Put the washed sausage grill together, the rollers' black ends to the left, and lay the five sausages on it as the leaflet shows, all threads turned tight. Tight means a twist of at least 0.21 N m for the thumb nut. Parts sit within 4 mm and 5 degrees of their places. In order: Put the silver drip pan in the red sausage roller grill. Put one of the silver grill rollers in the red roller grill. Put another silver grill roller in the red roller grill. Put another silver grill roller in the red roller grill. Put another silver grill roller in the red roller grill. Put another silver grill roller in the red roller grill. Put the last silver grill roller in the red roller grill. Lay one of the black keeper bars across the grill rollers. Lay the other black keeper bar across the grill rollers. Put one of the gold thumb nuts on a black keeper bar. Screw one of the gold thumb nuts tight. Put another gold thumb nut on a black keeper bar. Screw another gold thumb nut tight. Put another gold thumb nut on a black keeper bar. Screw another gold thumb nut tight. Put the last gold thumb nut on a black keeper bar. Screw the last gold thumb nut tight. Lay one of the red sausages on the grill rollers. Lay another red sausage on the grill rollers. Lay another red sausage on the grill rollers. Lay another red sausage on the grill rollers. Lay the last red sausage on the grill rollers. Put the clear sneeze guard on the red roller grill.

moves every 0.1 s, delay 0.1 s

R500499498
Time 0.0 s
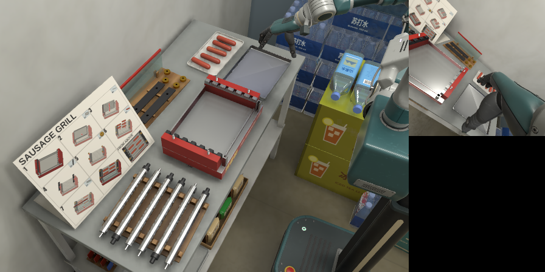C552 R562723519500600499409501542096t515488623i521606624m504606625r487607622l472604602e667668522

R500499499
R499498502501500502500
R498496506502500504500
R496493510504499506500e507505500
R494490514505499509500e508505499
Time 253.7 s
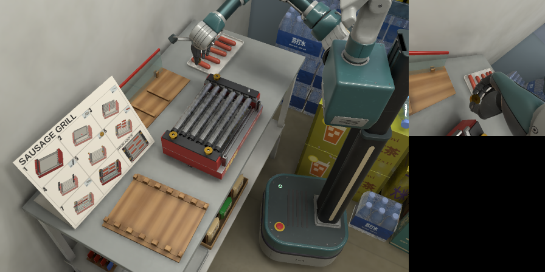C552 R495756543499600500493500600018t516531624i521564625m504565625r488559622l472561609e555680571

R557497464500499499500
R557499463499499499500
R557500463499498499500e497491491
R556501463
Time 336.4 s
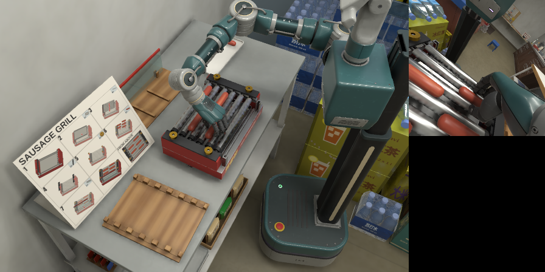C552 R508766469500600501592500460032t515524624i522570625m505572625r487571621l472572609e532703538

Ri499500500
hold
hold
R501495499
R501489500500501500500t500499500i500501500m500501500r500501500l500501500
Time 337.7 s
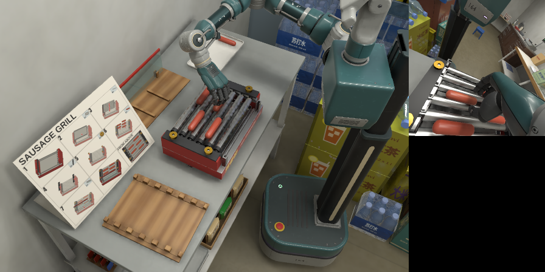C552 R512757500500600501572501430033t514523624i521571625m504571625r487572621l472573609e547696567

R509499566500523500500
R509500566500524500500
R510502566500523500500e551505535
R510504565500521500500
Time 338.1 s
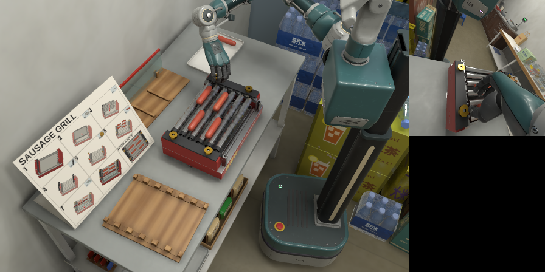C552 R516757531500600500542500409033t514523624i521571625m504571625r487572621l472573609e572698591

R509508563500519500500
R509513561501519500500
R509516560501520500500
R509517559500520500500
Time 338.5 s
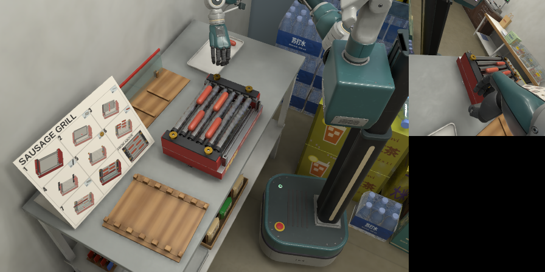C552 R518761553500600500519500402033t514523624i521571625m504571625r487572621l472573609e585701597

R508517559500519500500
R508518559501519500500
R508517559501520500500
R509518559501520500500e517506503
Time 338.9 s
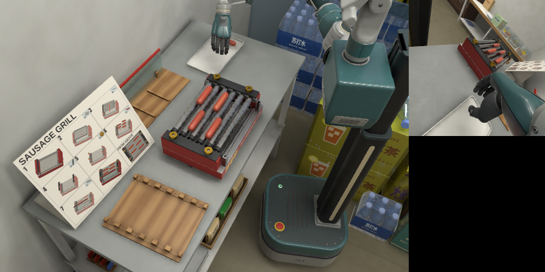C552 R521768578500600500492500400033t514523624i521571625m504571625r487572621l472573609e598706601

R509517559501520500500e513504502
R509517559501520501500e509503501
R509517557501519501500
R508515553501518501500
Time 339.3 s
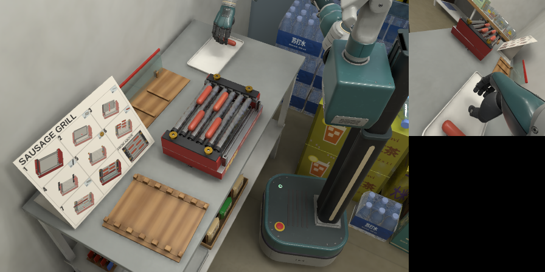C552 R524776605500600500461500408033t514523624i521571625m504571625r487572621l472573609e605709603

R506511540501513500500
R504507527501509500500
R502503512
hold
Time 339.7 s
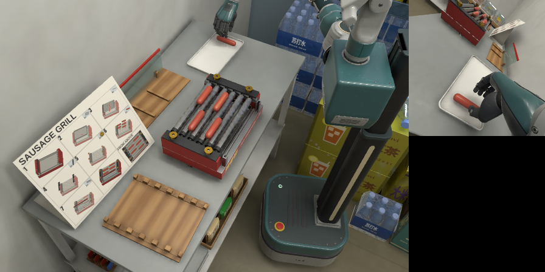C552 R526780617500600500449500414033t514523624i521571625m504571625r487572621l472573609e605710602

R501499498500500500500
hold
hold
R501504499
R501509499
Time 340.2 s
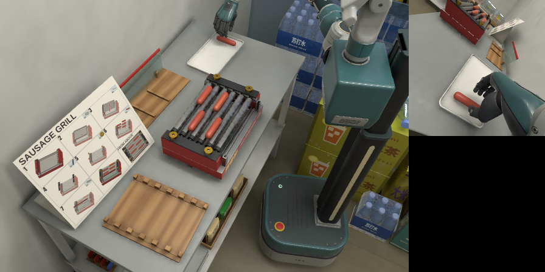C552 R526780618500600500448500414033t514523624i521571625m504571625r487572621l472573609e604710602

R500515498500501500500
R500518498
R500518498
R501514499
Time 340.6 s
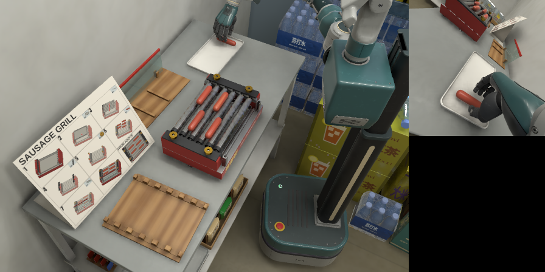C552 R525787618500600500447500415033t514523624i521571625m504571625r487572621l472573609e603711602

R501509499
R501505499
hold
R501500498
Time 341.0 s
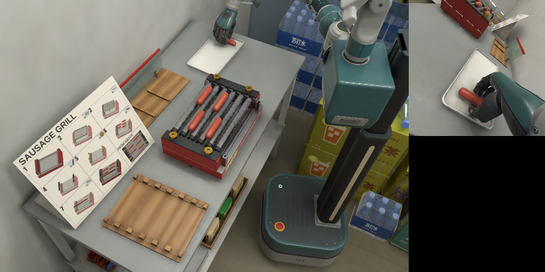C552 R525790618500600500448500415033t514523624i521571625m504571625r487572621l472573609e601713602

hold
Rt501505500i500495500m500494500r500495500l500494500
R501499499t501510500i500489500m500489500r500489500l500490500
Rt501503500i500498500m500499500r500494500l501494500
Ri500499500m500499500r500499500
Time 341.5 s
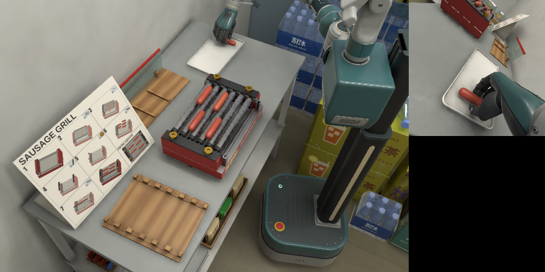C552 R525791618500600500448500415021t515528624i521564626m504564626r487565622l472566609e601713602

Rt500501499i500498499m500498499r500497500l500496500
Rt500506499i500494499m500495499l500497500
Rt500510498i500493499m500495499
Rt501511498i500494499r500496500l500497500
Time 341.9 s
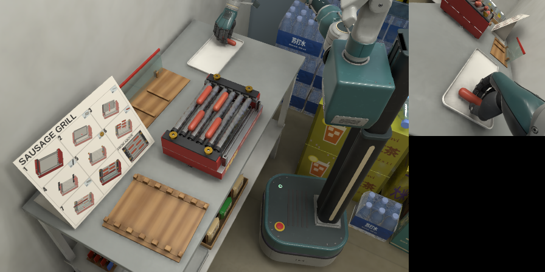C552 R525791618500600500448500415019t515529624i521563625m504563625r487561622l472563609e601713602

Rr500498499
Ri500494498m500496499r501498499l500497500
Rt500510497r501498499
Rr500499500
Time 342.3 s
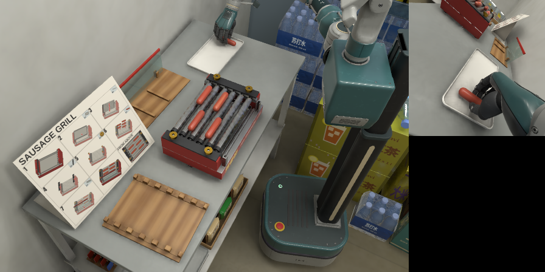C552 R525791618500600500448500415018t516530624i521562625m504562625r487561621l472560609e601713602

Rr500499500l500499500
R501498499
R501494499
R501488498
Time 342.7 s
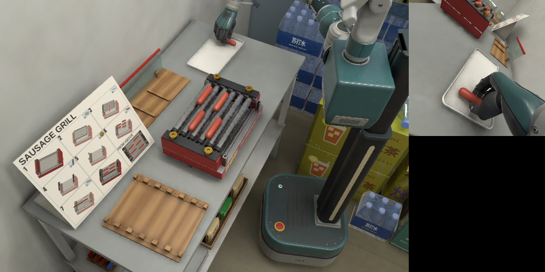C552 R525790618500600500448500415017t516530624i521562625m504562625r487561622l472559609e601713602

R501477492500498500500
R502468485500495500500
R502467470500489500500
R502471456500484500500
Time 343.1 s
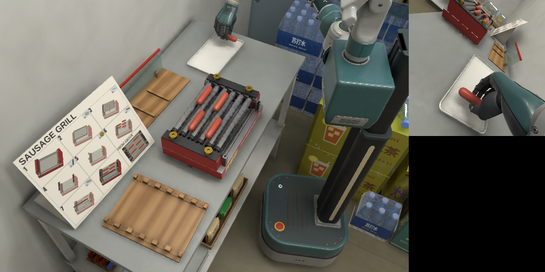C552 R526781614500600500452500412017t516530624i521562625m504562625r488561622l472559609e604711602

R501476444500480500500
R502478440500478500500
R502481438500477499500e495493498
R502481438500477499500e489493499
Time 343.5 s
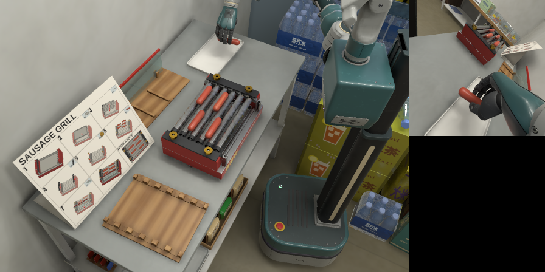C552 R526772592500600501478501402017t516530624i521562625m504562625r488561622l472559609e607709603

R502481437499477500500e485493498
R502481437499477500500e481492497
R502481438499478500500e477491496
R503481438500478499500e472489494
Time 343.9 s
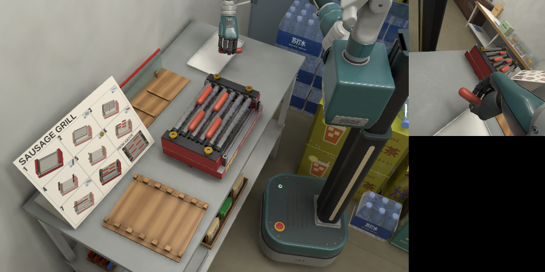C552 R527764568500600501510501401017t516530624i521562625m504562625r488561622l472559609e602706602

R503481438500482500500
R502482438500485500500
R502485438499485500500
R502488438499482500500
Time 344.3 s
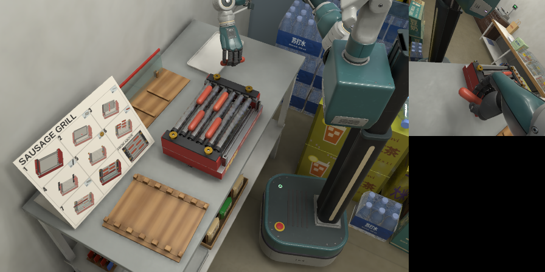C552 R528757543500600501534501406017t516530624i521562625m504562625r488561622l472559609e591702599

R502492438500475500500e452487478
R503495438500469500500e445487470
R503498438500469500500e444489464
R503501439499473500500e448494461
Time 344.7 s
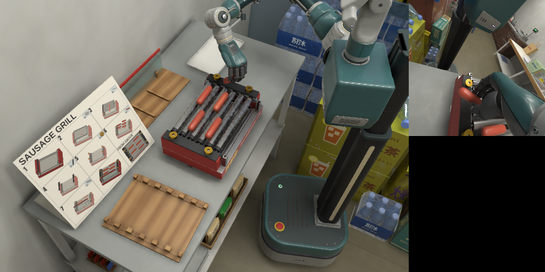C552 R529755516500600501569501428017t516530624i521562625m504562625r488561622l472559609e566695587

R502504442499477500500
R502509448500480500500
R502511462500486500500
R502511476500492500500
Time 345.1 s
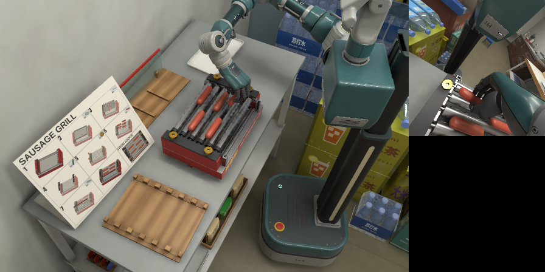C552 R530758495500600501587500450017t516530624i521562625m504562625r488561622l472559609e549695571

R501506490
R501502497499499500500
R501500499
hold
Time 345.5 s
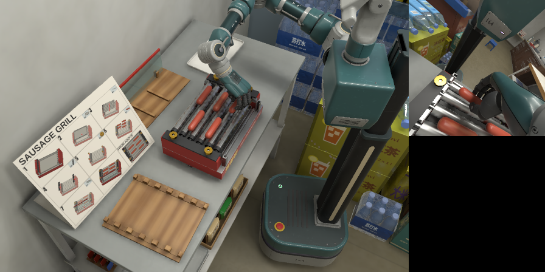C552 R530759493500600500588500453017t516530624i521562625m504562625r488561622l472559609e548696569

hold
R501503499501499500500
R501507499501497500500
R501511498501497500500
R501512498501497500500
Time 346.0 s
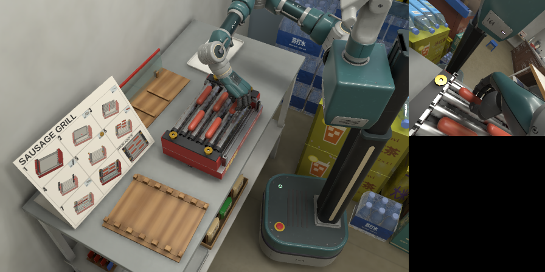C552 R531761493500600501589500454017t516530624i521562625m504562625r488561622l472559609e547697568

R501510499
R501507499t500508498i500496499m500497499
Rt500503500i500499500m500499500
Rt500499500i500501500m500501500r500501500l500501500
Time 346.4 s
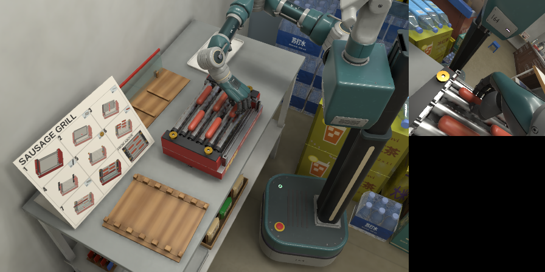C552 R530765493501600502590500457018t516530624i521563625m504562625r488561622l472559609e546699567

Rt500499500i500501500m500501500r500502500l500502500
Rt500498500i500502500m500502500r500503500l500503500
Rt500498500i500503500m500503500r500503500l500503500
Rt500496500i500505500m500506500r500506500l500506500
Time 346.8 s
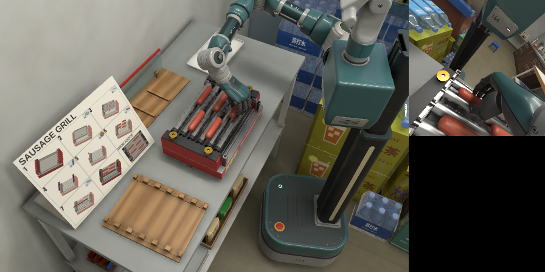C552 R531765493500600502590500457021t516528624i521564625m504564626r488562622l472560609e546699567

Rr500507500l500509500
Ri500503500l500509500
Rt499499500
Rl500503500
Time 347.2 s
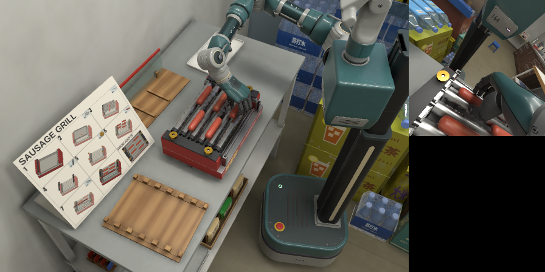C552 R531765493500600502590500457030t516524624i521569625m504569626r488569622l472569609e546699567

hold
hold
R501495499
R499490500500498500500t500503500i500497500m500497500r500497500l500497500
R492482503500491500500i500498500m500498500
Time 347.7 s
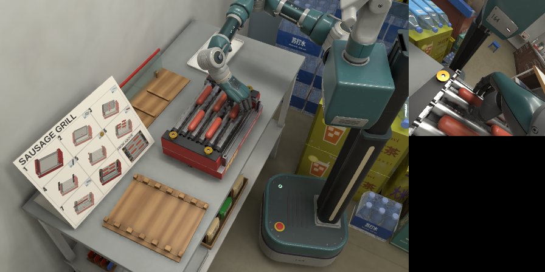C552 R531765493501600502590500457031t515524624i521569625m504570626r487570622l472572609e546699567

R482479508500482500500t501507499i500496499m500497499r500497500
R468482515500469500500t501500500i500499500
R456489521500457500500t500503499i500497499m500498499e480493464
R449494524501449500500t499499500i500500501m500500501e480480454
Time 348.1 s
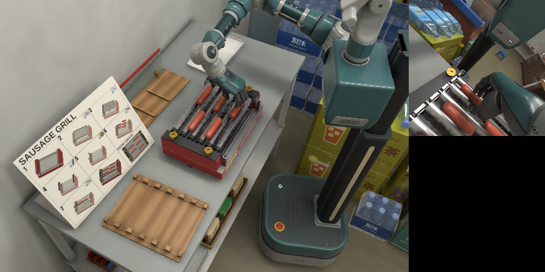C552 R521757497500600501599500487023t516528624i521566625m504566625r488567622l472569609e541696559

R447496524501447500500t500502500i500499500m500500501e485467449
R446497526501447501500t500506499i500498500m500499500e490468453
R446497527501446501500t500499501i500501500m500500499e494481465
R446497528501446501500i500501500e495493478
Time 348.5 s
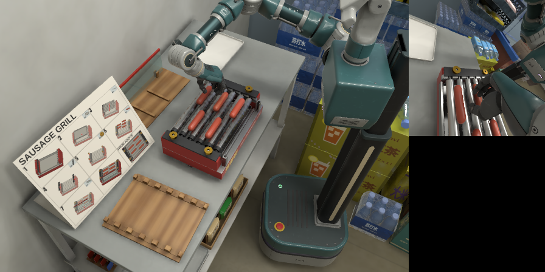C552 R502756506500600500588500548021t515530624i521565625m504566626r488567622l472569609e537686544

R446498528502446501500m500501500
R445498527502446501500
R445498527501446501500
R445497527501446501500
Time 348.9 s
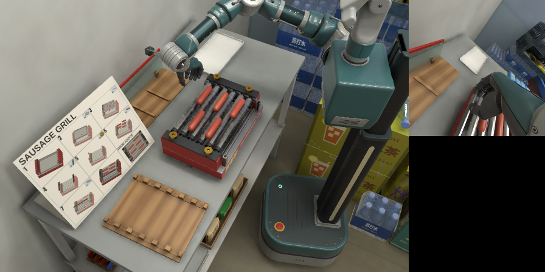C552 R480756517500600500532500595023t515528625i521566625m504567625r488567622l472569609e536684539

R445497528501446502500
R445498528501446502500
R446498528501446501500
R448499526501448501500
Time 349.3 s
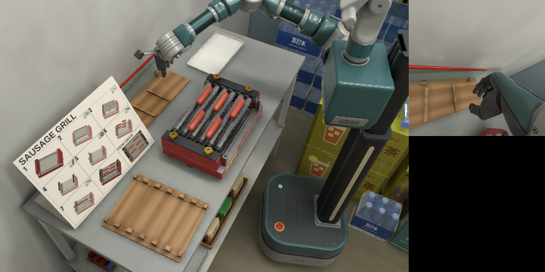C552 R457755527500600500460500592024t515528625i521566625m504567625r488567622l472569609e538685546

R452498524500452501500
R463499519500462502500
R474498513501474502500
R487499506501486502500
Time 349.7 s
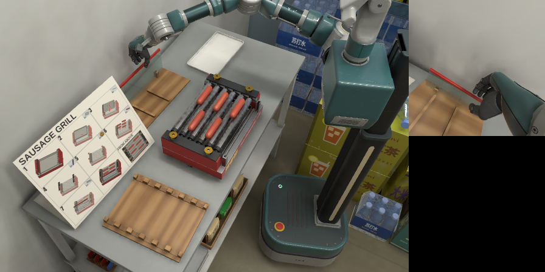C552 R438754537502600500413501549024t515528625i521566625m504567625r488567622l472569609e539693552

R495499501
hold
hold
hold
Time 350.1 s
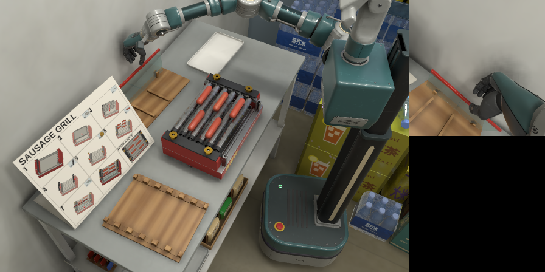C552 R434754538500600501408500538024t515528625i521566625m504567625r488567622l472569609e538695552

R501504500499500500500
R501509501499499499500
R500516502498499497500
R500520501498499497500
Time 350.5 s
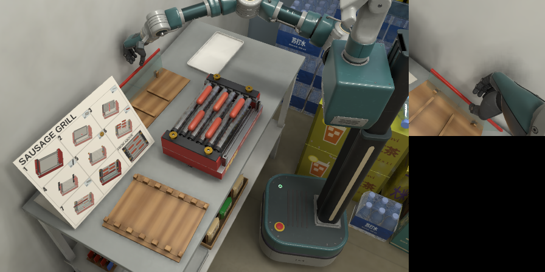C552 R434756539501600500407501538024t515528625i521566625m504567625r488567622l472569609e538696553

R500520501498500498500
R501515500499500499500
R501510499
R501506498
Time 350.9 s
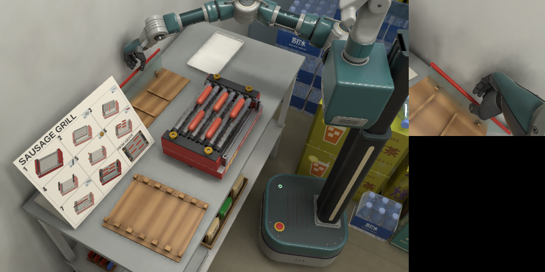C552 R434764540504600497407505537024t515528625i521566625m504567625r488567622l472569609e537701551

hold
R502500499
Rt500504500i500498500m500498500r500497500l500497500
Rt500506500i500496500m500496500r500495500l500495500
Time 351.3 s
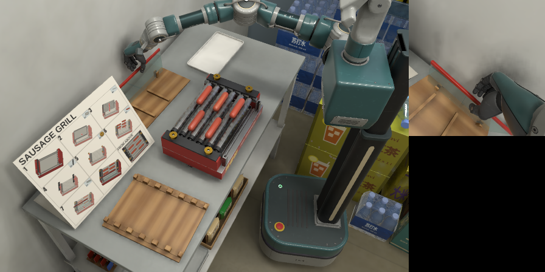C552 R434765540504600497407505537024t515528625i521566625m504567625r488567622l472569609e536702551

Ri500496500m500495500r500495500l500495500
Rt500505500i500496500m500495500r500495500l500495500
Rt500505500i500496500m500495500r500495500l500495500
Rt500505500i500495500m500495500r500495500l500495500
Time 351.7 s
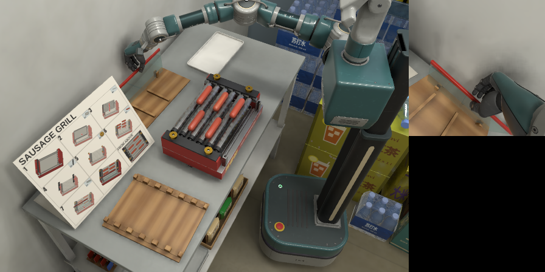C552 R434765540504600497407505537013t515533625i521562625m504562625r488561622l472564609e536702551

Rt500500499i500495500m500495500r500495500l501494500
Rt500499499i500495500m500495500r500494500l501494500
Ri500495500m500495500r500494500l500494500
Ri500495500m500495500l500496500
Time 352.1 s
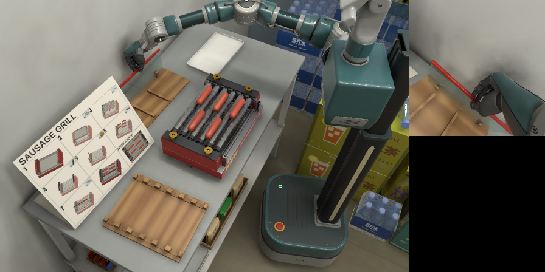C552 R434765540504600497407505537006t515534624i521556626m504555625r487554622l473556609e536702551

Rt500505499i500498499m500500499r500497500l500497500
Rt501513496i499496497m500500498
Rt502521493i499493496m500498498
Ri499490496
